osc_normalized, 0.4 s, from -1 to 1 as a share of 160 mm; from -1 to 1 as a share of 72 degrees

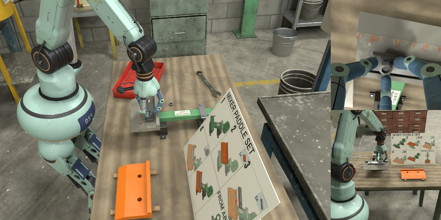R 392 -99 124, 1 0 -100, 3 100 0, 29, tips 0 -23 147, 19 11 147, -19 11 147. Base. Camera 683 -880 783, -22 75 -62, 97 24 -4

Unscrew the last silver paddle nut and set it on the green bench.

[-0.002, 0.001, 0.001, 0.007, 0.000, -0.618, 0.60, 0.000, 0.000, 0.000, 0.000, 0.000, 0.000, 0.000, 0.000, 0.000, 0.000, 0.000, 0.000]
